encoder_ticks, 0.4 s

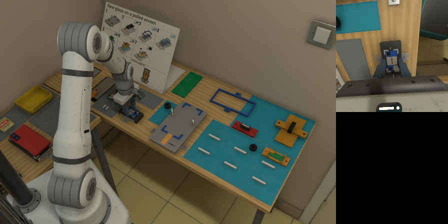R joints -41 34 115 0 31 113, 426 313 30, 1 0 -100, -95 -30 -1, 32. Torso joints 472. Camera 26 -551 1063, 38 55 -75, 80 -61 -4
1586,2437,3352,2046,2398,3337,32,472

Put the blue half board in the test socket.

1586,2413,3356,2047,2418,3335,47,473
